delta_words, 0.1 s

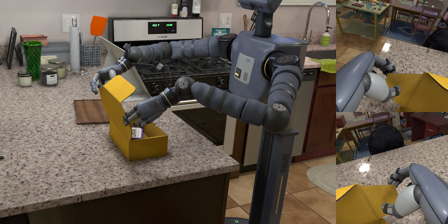R -238 546 1662, -7 71 -70, -100 0 9, 42, tips 15 17 124, 24 74 126, 6 74 125, -10 40 66, -21 39 59. L -99 545 1361, -58 71 41, 57 0 82, 20, tips 15 -28 124, 24 -62 126, 6 -64 125, -10 -40 66, -21 -39 60. Base. Camera 735, 2 35 94, 100 -6 0

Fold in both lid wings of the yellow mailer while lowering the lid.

R right 0 tipnear 1 close 8t500504500i500494500m500496500r500500500l500500500 L right 0 close 8t500496500i500506500m500505500r500500500l501500500 B500500500
